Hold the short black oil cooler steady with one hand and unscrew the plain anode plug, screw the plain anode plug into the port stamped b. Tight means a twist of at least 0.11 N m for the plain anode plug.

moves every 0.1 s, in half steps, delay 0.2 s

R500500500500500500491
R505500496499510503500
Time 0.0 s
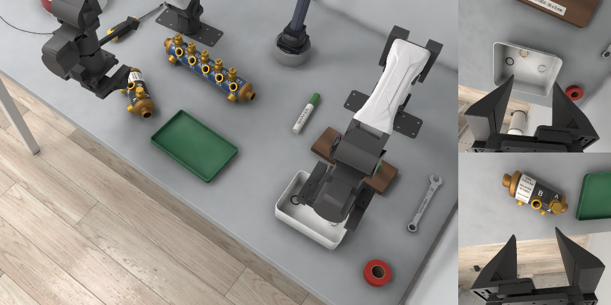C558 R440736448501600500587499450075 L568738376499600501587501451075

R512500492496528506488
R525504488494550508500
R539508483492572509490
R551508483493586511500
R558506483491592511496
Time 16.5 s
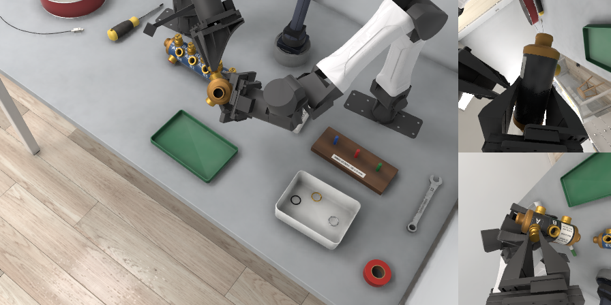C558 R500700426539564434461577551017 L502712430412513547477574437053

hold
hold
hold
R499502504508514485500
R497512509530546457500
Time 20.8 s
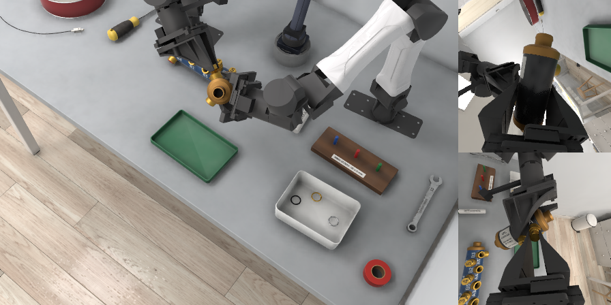C558 R501700426539564433461446426017 L502712431413513547477574437053

R488526514428362639500
R484526509426360646500
R478522505423358649500
R474520498421360652500
R472516490419360653500
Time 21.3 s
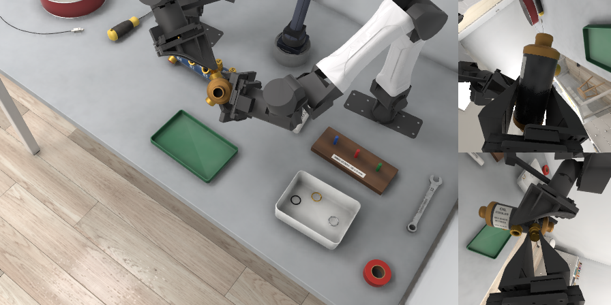C558 R501701427539564434544424453017 L502712431412513547477574437053

R471506488417362653500
R471492488416364654500
R474482485411366653500
R479478480409366654500
R482474478407366652500
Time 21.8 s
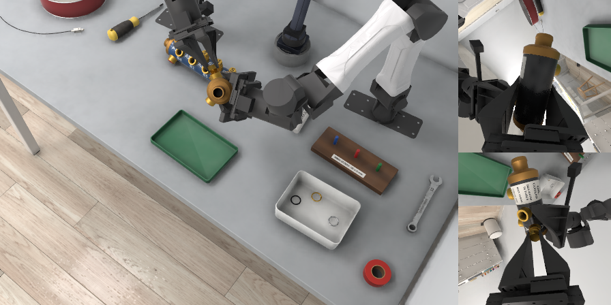C558 R500701427539564434592476531017 L502712430412513546477574436053

R488470477404364651500
R494468477404364651500
R501466479402362650500
R507466483405366642500
R509470489414374629500
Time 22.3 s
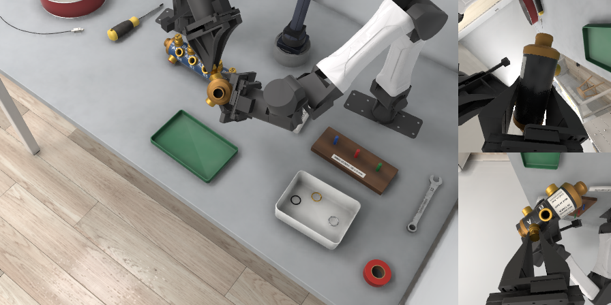C558 R500700426539564434539553575017 L502712430412513546478574437053

R508478493429396603500
R504486499448426572500
R503490501466452545500
hold
R503490503487484511525
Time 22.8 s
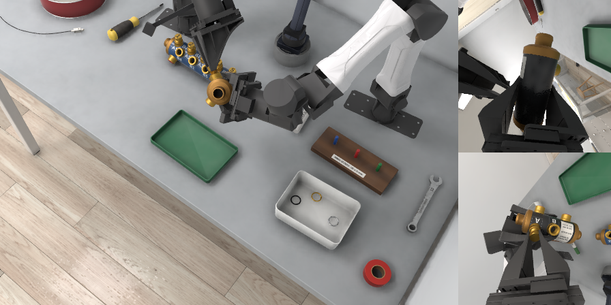C558 R500700426539564434461577551017 L502712430412513546478574437053

hold
hold
hold
R499500503508514485500
R497512509530546457500
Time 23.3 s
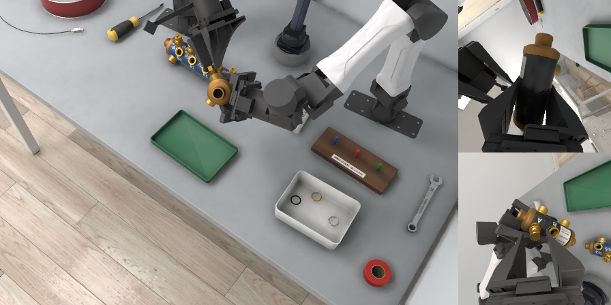C558 R500699426540563434451576543042 L502712430412513546478574437053

R498518513551578424500
R504520518570606397500
R512514517582624378500
R516510518591632365500
R519506519595636358500
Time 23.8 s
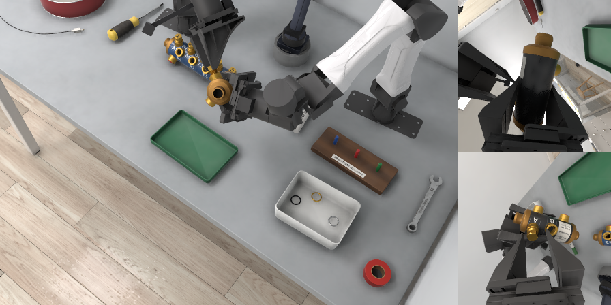C558 R500701427540564434475577559042 L502712430412513546478574437053

R520502517598638355500
R523498513596638351500
R523494507596638351500
R523494501596638349500
R522494495596638349500
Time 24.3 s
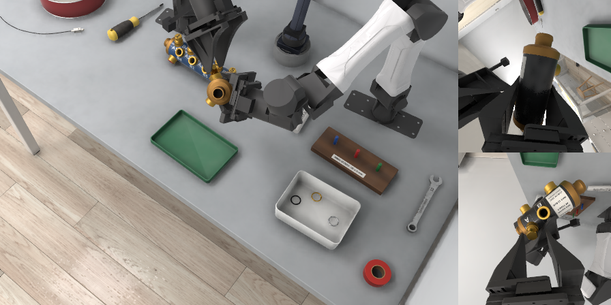C558 R501700426540564434570525567042 L502712430412513546478574437053

R518488490593638348500
R513476489589638347500
R511468488586638346500
R506470487584638346500
R501476489584638346500
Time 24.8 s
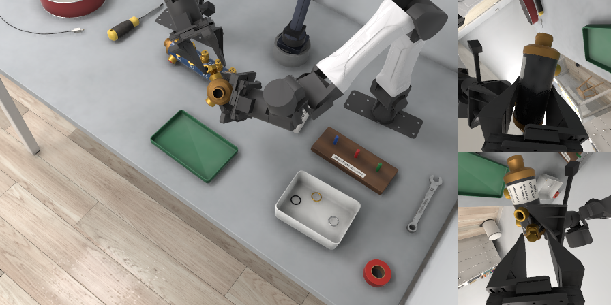C558 R501699426540563433583445498042 L502712430412513546478574437053

R494474489583638349500
R492474490576632358500
R493482492568622373500
R496494495555598398490
R501500502540568428500
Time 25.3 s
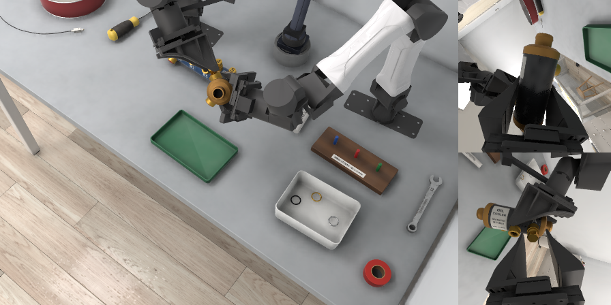C558 R501700425539564434513425435042 L502712430412513546478574437053

R501500504524544457500
R501498502
hold
hold
hold
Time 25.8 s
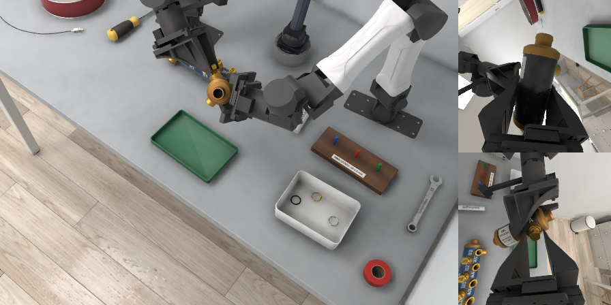C558 R501701426540564434457450425032 L502712430412513546478574437053

hold
hold
R501498502498502501477
hold
hold
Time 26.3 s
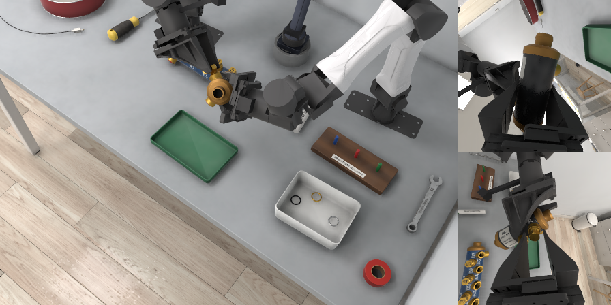C558 R501700426539564434455451426032 L502712430412513546478574437053

hold
R501498502496496506500
R502506508481468532500
R502512514464434564500
R500516519447402595500
R495520518435378618500
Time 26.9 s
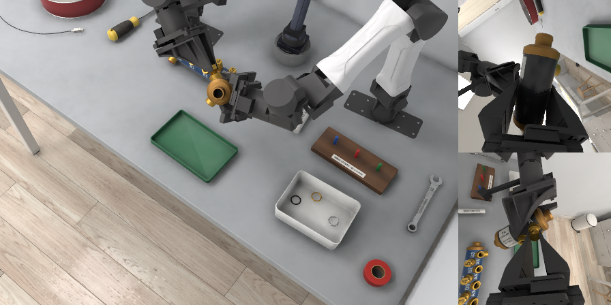C558 R501701426539564434458448426017 L502712430412513546478574437053

R491524518430366632500
R488526514426360640500
R482524510423358645500
R478520505423358649500
R475516500421360652500
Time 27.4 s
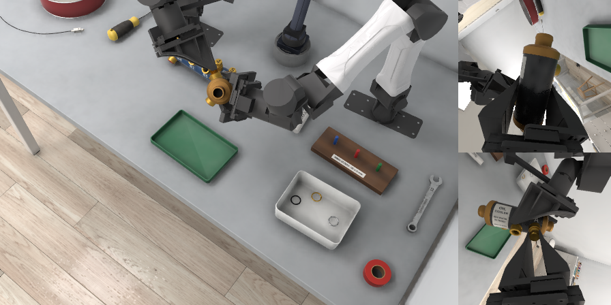C558 R501701426540563434544423453017 L502712430412513547477574437053

R473510494419360653500
R473492494417362653500
R472476492413366653500
R475474487411366653500
R479476482409366652500
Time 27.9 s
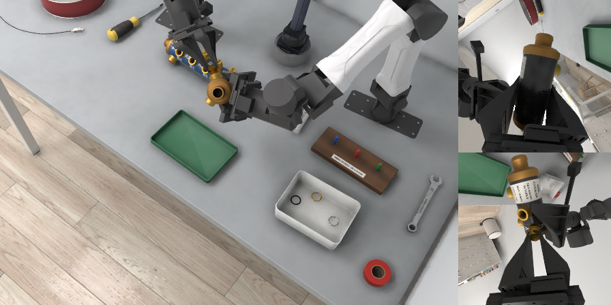C558 R500700427540564434592468524017 L502712430412513547477574437053

R486472482406366651500
R491470480404364651500
R500468481402362650500
R505466484403362647500
R506470487409372635500
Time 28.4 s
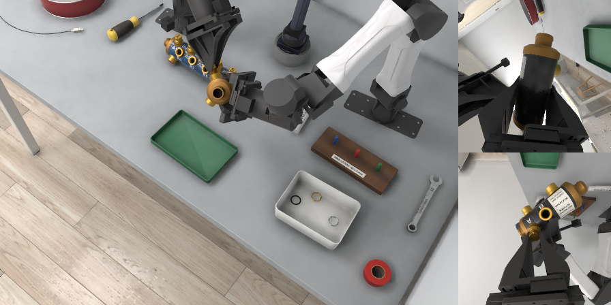C558 R500700426539565435539553575017 L502712430412513546478575437053

R506474492421386618500
R503482497440412587500
R501490502458440558500
R503490503473462534500
R503492503483478518525
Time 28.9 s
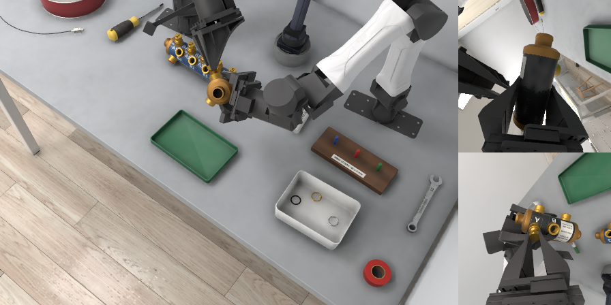C558 R500700426539565434461576552017 L502711430412513546478575438053

hold
R503492503492492502500
hold
R501496504498502494500
R498506507518530471500
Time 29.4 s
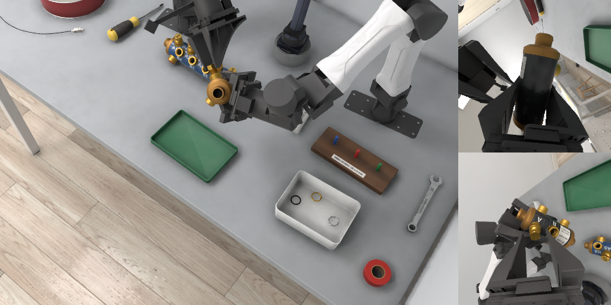C558 R500699426539564434451575544042 L502711430412513546478575438053

R498514513541562440500
R502518518561594411500
R506516519577616387500
R514510518584630372500
R517510520592636363500
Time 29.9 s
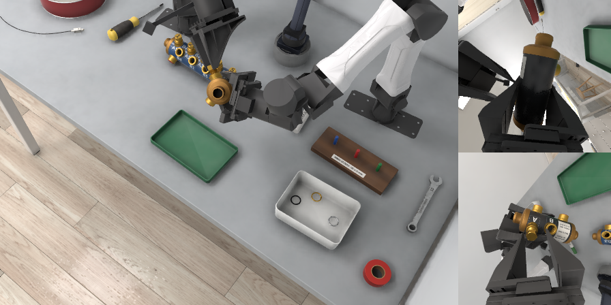C558 R500700427539565435482575564042 L502711430412513546478575438053

R521506518595638358500
R523502513597638353500
R521496508596640351500
R522492503596640351500
R520492498594638349500
